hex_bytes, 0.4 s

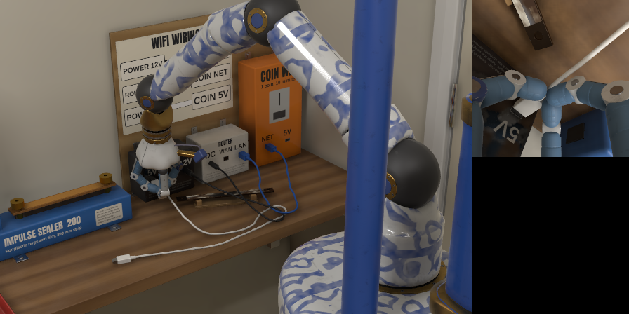R -177 751 1489, -4 97 23, -67 15 -73, 2, tips 0 -13 133, 3 3 132, -9 6 132. Base. Camera 790, -1 41 91, 100 2 0

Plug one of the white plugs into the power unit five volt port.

7F480280181779F80FFFF8008008008008008007F480780D800800800
